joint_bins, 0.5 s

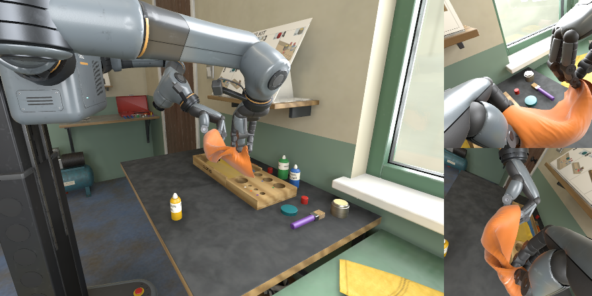R joints 55 82 -55 102 126 -67 -56, 522 -257 240, -10 3 -99, 13 99 2, 0, tips 15 53 117, 25 62 124, 6 65 124, -14 59 121. L joints 89 39 -100 122 31 -63 136, 482 -126 220, 2 -41 -91, -100 -5 0, 0, tips 12 -39 124, 23 -47 124, 6 -51 125, -13 -48 121. Torso joints 725. Camera 375 -814 417, 18 94 -29, 98 -19 -1

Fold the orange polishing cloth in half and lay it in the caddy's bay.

123 133 122 135 120 157 184 0 128 129 128 128 128 128 128 128 128 128 128 128 143 129 139 136 162 101 123 1 128 128 128 128 128 128 128 128 128 128 128 128 129
